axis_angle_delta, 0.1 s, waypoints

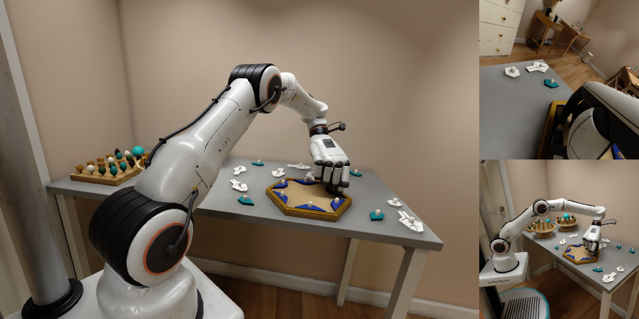R 684 -44 23, 0 -5 -100, -61 -79 4, 5, tips 24 47 154, 25 85 156, 9 62 100, -14 58 89, -30 57 80. Base. Camera -46 -300 361, 68 66 -32, 70 -71 3

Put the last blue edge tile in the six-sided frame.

position: 0.0 0.0 0.6; gripper: 0.9; thumb: 0.0 -0.2 0.1; index: -0.1 0.2 0.1; middle: 0.0 0.0 0.1; ring: 0.0 0.0 0.0; little: 0.0 0.0 0.0
base: -0.1 0.0 0.0
